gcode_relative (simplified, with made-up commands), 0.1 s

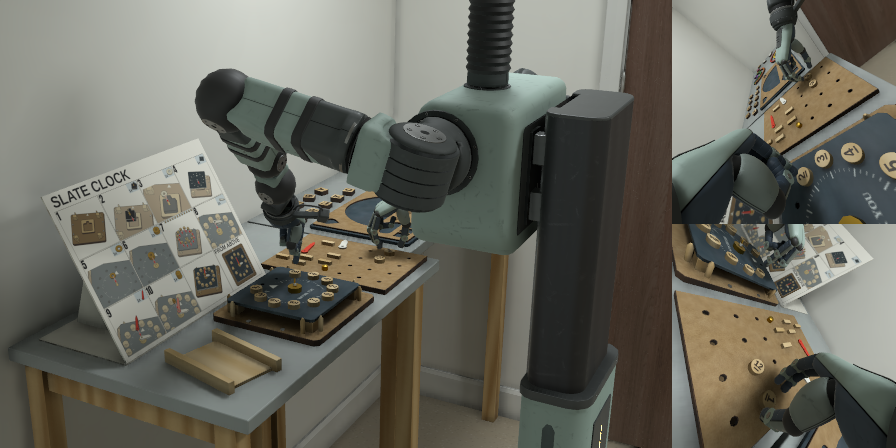R 362 -333 38, -1 0 -100, 90 43 -1, 30, tips 12 18 105, 20 61 105, 5 61 105, -9 34 55. L 440 -83 75, 0 0 -100, -35 94 0, 0, tips 18 -37 67, 14 -40 105, 5 -36 62, -8 -34 55. Base. Camera -424 1337 741, 45 -83 -34, -88 -48 0

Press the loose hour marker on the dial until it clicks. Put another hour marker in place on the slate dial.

T1 G91 G1 X0.4 Y0.0 Z-4.4 A0.0 B0.0 C0.0 S30.3
T2 G91 G1 X-0.2 Y0.2 Z-5.6
